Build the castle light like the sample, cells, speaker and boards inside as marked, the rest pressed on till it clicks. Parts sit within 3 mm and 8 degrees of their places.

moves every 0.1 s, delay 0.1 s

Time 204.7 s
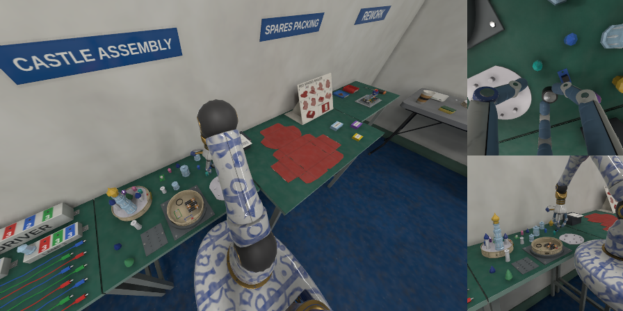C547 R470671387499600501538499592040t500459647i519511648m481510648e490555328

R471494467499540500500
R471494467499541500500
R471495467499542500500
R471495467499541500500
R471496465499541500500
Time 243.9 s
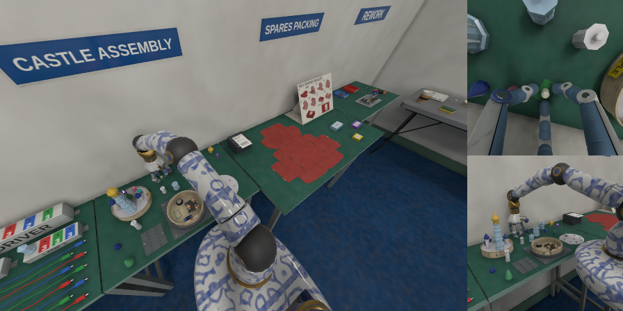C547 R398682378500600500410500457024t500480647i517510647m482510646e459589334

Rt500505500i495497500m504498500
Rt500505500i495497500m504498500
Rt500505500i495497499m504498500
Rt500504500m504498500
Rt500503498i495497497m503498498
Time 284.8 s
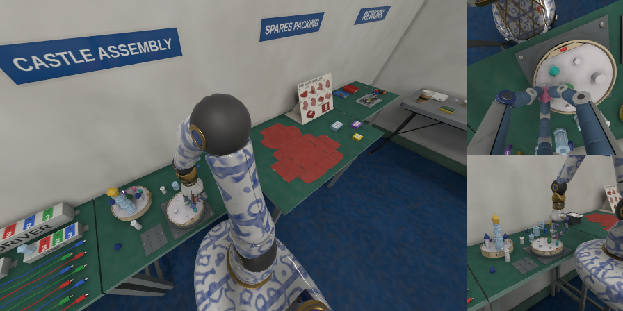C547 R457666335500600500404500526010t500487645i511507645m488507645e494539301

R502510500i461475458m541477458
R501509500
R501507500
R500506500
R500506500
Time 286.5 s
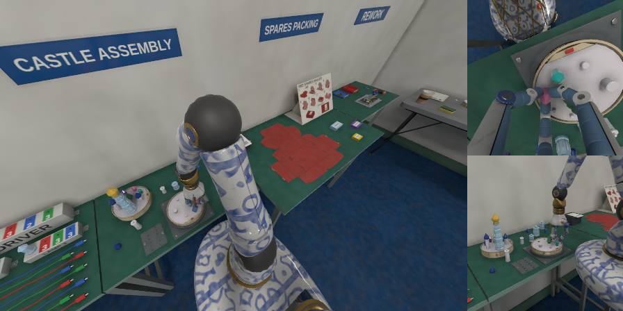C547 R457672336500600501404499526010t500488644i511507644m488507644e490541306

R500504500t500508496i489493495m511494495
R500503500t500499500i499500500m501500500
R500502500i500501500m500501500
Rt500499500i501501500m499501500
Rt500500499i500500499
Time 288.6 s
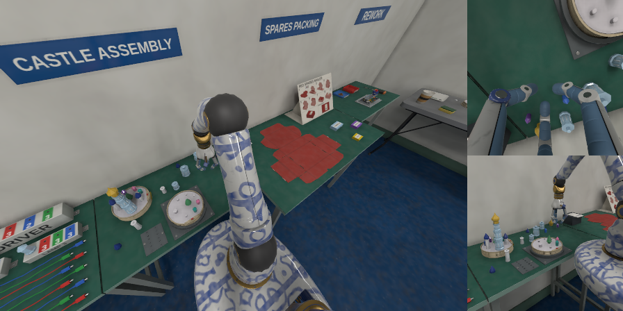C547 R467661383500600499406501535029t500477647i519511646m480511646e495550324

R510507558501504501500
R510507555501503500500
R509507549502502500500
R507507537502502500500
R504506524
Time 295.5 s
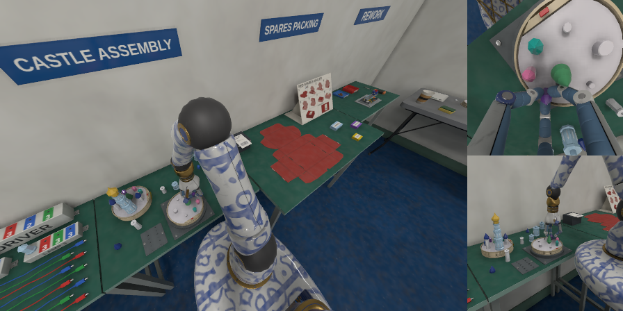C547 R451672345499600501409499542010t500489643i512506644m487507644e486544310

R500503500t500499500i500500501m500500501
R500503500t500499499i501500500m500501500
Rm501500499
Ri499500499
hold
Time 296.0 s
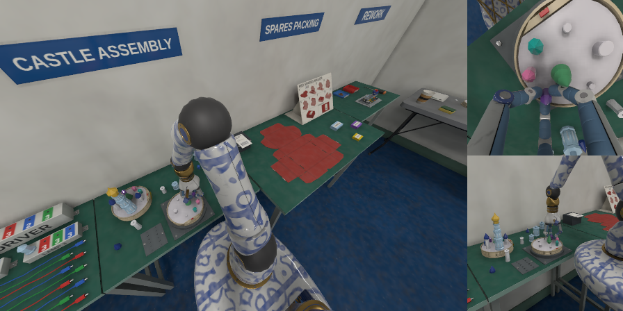C547 R451672345500600500409500542015t500486643i514507644m485509645e487544309

Ri498500499m502499499
R500499500t500498500i500501499m500500499
R500491500i501501499
R500482502t500498500i501501499m500501499
R500473509500497500500i500501500
R499468519500494500500t500498501i501502501m498501501
R497474535500491500500t500496502i503502502m497501502
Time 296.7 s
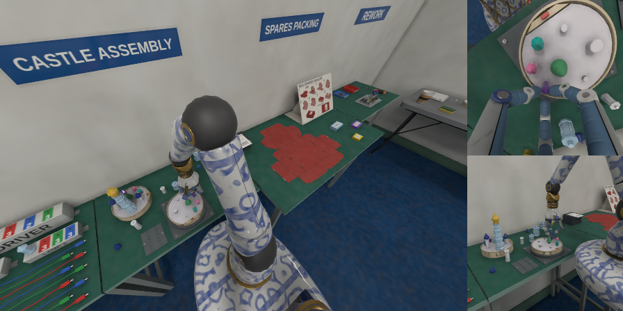C547 R451665346500600500408500540018t500484643i515508643m485509644e490542306

R497484548500487500500t500495502i503502502m496502502
R497493554500484500500t500495502i503502502m497502502
R497499554501484500500
R497504554501484500500i502501501
R497508553501484500500m499500500
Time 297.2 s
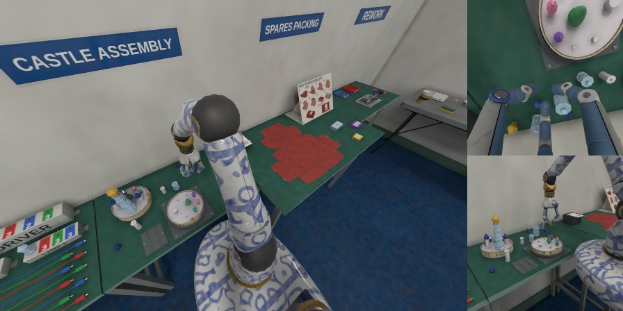C547 R450657371500600500401500516027t500478646i519511646m481511646e490547317

R497513547501486501500
R497517539501489501500
R498518525501493500500
R499516512501496500500
R500509504
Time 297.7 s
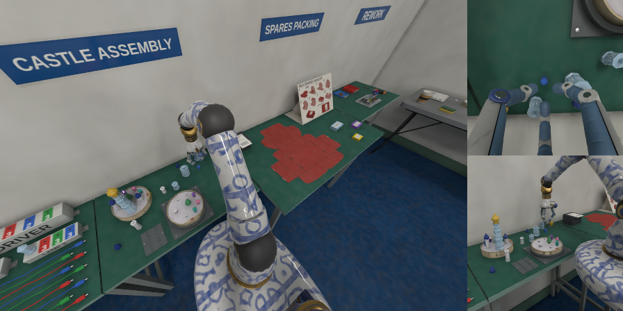C547 R449664394500600499400500493029t500478646i520511646m480511646e488562334

R500503501
hold
hold
hold
R499509500
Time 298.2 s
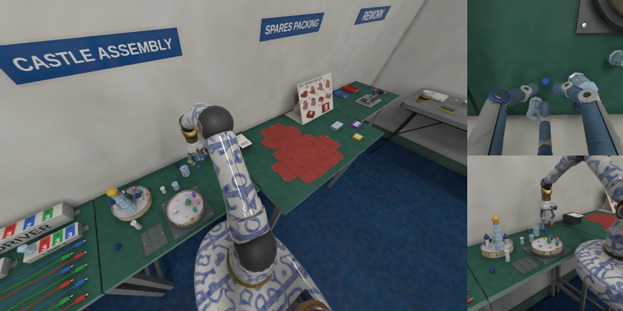C547 R449666395500600500400500492029t500478646i520511646m480511646e487563335

R498518500
R498525501
R499526500
R500522500
R500515500
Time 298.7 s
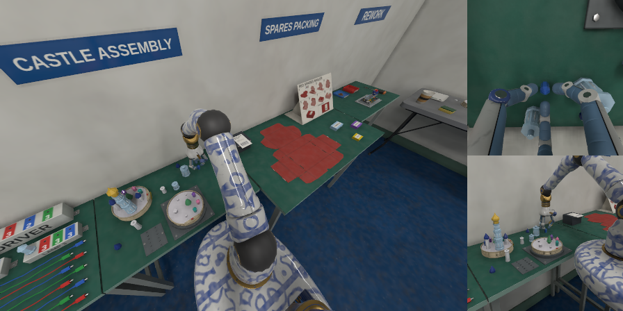C547 R448678395500600500400500492029t500478646i520511646m480511646e485568339

R500507500
R500502499
hold
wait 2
Rt500505500i495498500m504498500
Rt500510500i490495500m509495500
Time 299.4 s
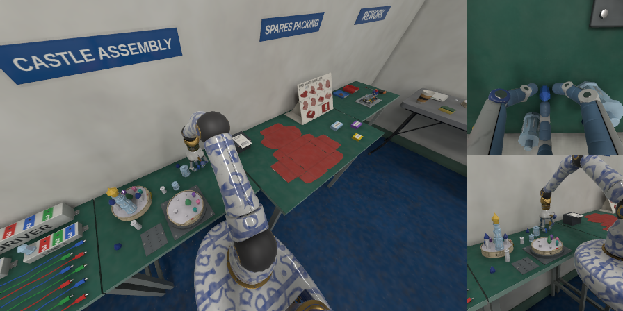C547 R448681395500600500400500492029t500478646i520511646m480511646e485570340

Rt500509500i492496500m508496500
Rt500509496i487492494m513493494
Rt500522486i472484478m528484478
Rt500533475i461477459m539477460
R500495500500499500500t500534473i460477457m540477458
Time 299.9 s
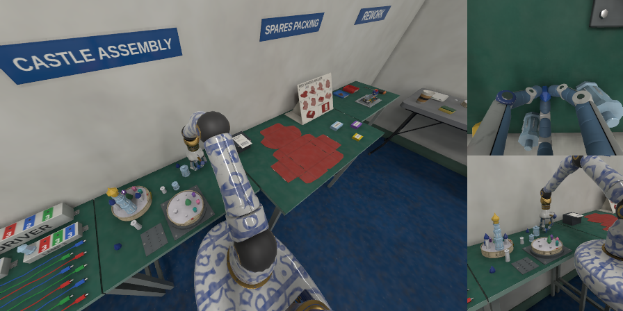C547 R448680395500600500400500492012t500486645i512507646m487507646e485570340

R500486498i460478457
R499477488500497500500
R496470473500493500500t500533475i460477457m539476458
R494471460500491500500
R493477451500489500500
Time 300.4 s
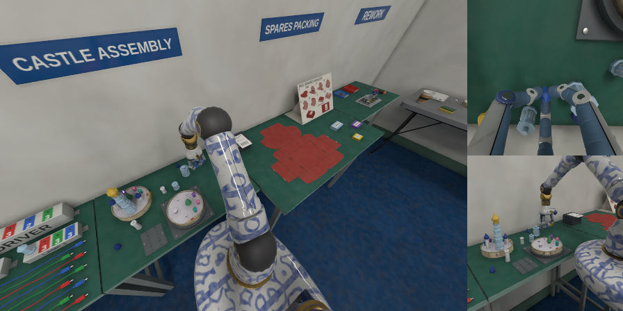C547 R447671389500600501401500486010t500488644i512507645m488508645e486562334

R493485445499488500500
R493491443499488499500
R492495445499489499500
R493499448499490500500
R495503458499492500500
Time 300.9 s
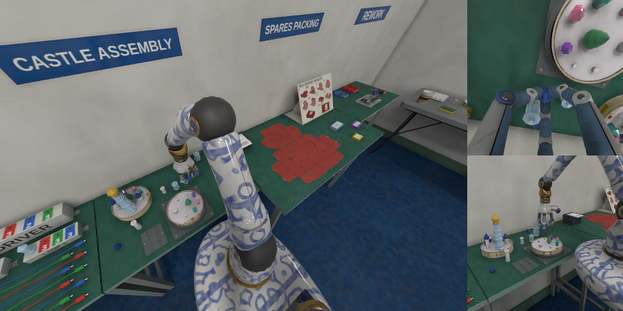C547 R443663360500600501406500465010t500488644i512507645m488508645e489548317

R496505471499495500500
R497505484
hold
R500500499
hold
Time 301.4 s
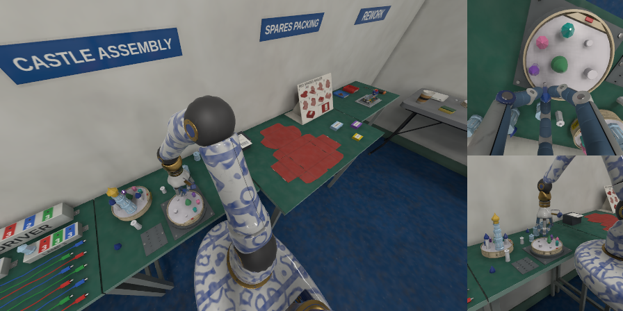C547 R441665346499600500409500458010t500488644i512507645m488508645e488545312

hold
hold
R501506500
R501512500
R500512500
R500508500
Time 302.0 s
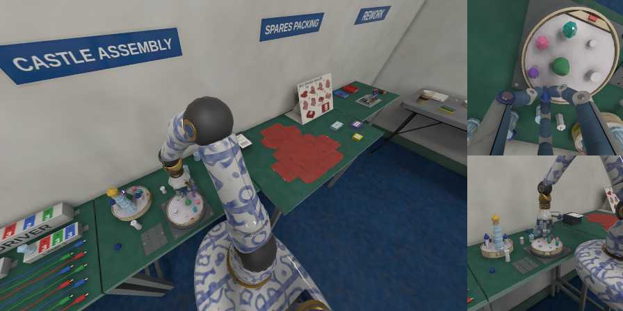C547 R441669346500600500409499458010t500488644i512507645m488508645e487546313

R500506500
R500506500
R500506500t500532475i459478456m539475458
R500506500
R500508500
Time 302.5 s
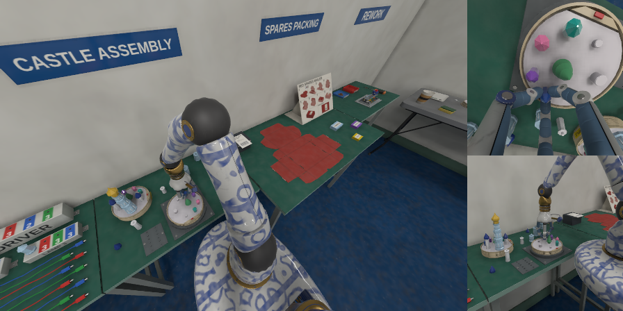C547 R441671346499600500409499458010t500488644i511507645m488508645e486547315

R500510500t500533475i460477458m540476458
R499511500
R499513500
R499515500
R499517500
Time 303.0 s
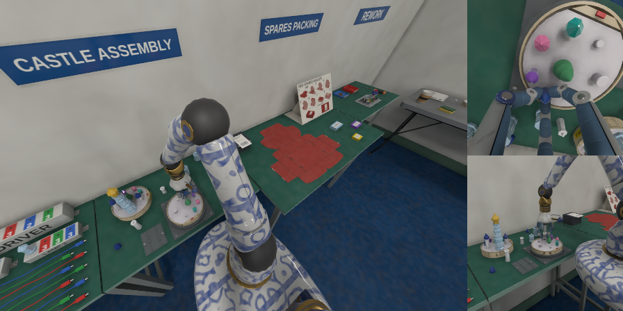C547 R441672347499600500409499458010t500488644i511507644m488507644e485548316

hold
hold
R500510500t500526483i467481472m533481472
R500504500t500509495i487492493m513492493
R499503500t500499500i499500500m501500500
R499503500t500499500i500501500m499500500
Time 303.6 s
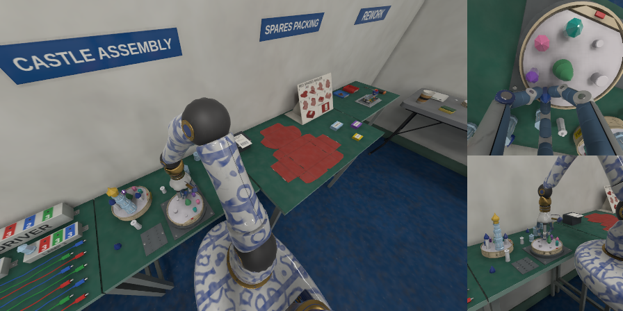C547 R441671346499600500409499458012t500487644i512507645m488508644e486547315

Rt500499500i500501500
R500502500
Rt500501499
Ri499499499
R500499500t500499499i501500499m499501499
R500491500t500492501i507504500m494504501
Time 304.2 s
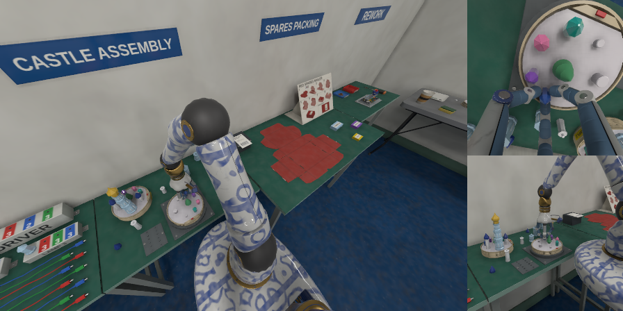C547 R441672346499600500409499458016t500484644i514508645m486508645e485548315

R499481497500499500500t500489502i509505501m491505501
R497470488500498500500t500492502
R493464478500498500500m496502501
R486468466500497499500t500499501i501501501
R478477458500496499500
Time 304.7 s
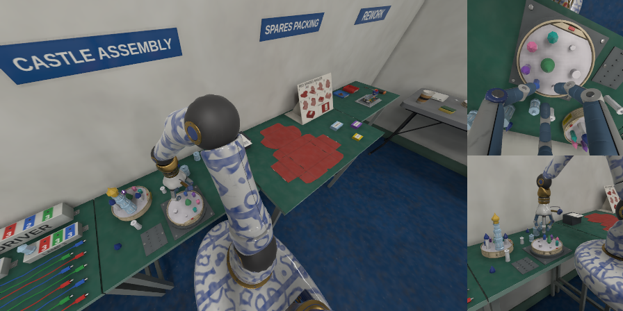C547 R438658339499600500411499455035t500475646i522513646m478513646e490542307

R469486458500496500500i500500501
R463492460499496500500
R457497464499496500500
R453500470499496500500
R449504477499496500500
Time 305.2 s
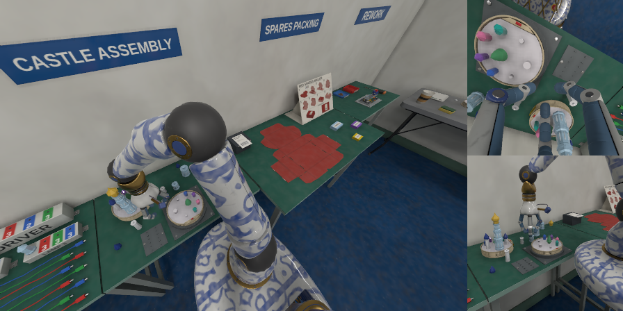C547 R419652317500600500414500448036t500474647i522513647m478513646e485541299

R449509483500496500500
R453516490500496501500
R461520496
R475521501500498501500
R489519502
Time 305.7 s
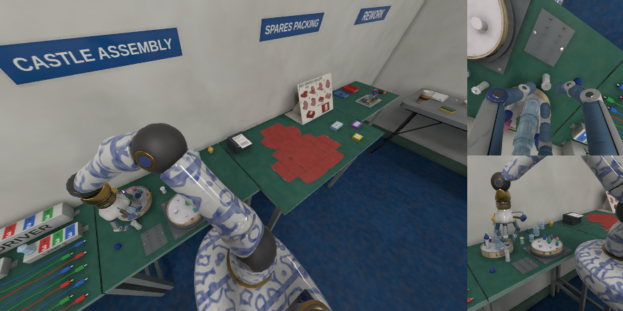C547 R394660311501600500418501443036t500474647i522513647m478513646e465554303

R497510502
R500503501
hold
hold
hold
R501506500
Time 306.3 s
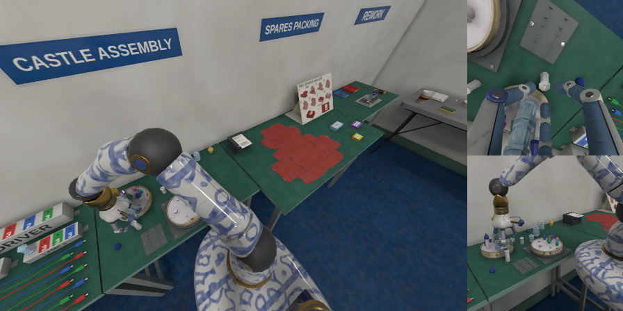C547 R392664311500600500418501442036t500474647i522513647m478513646e461557304

R502513501499500501500
R501517501
R501519500
R500517499
R500511500
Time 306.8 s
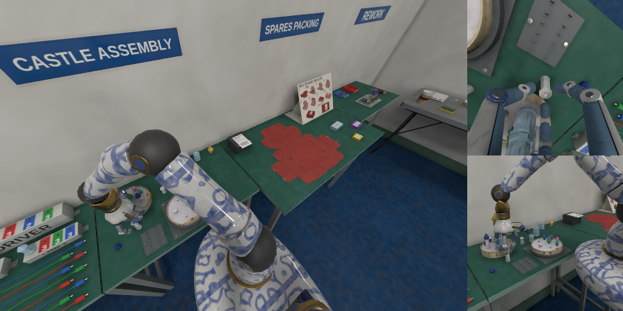C547 R393672311500600499418499442036t500474647i522513647m478513646e458561306

R500505501
hold
R500500500
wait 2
Rt500503500i497498500m501499501
Rt500509500i492495500m506496501
Rt500512500i489494500m510494500
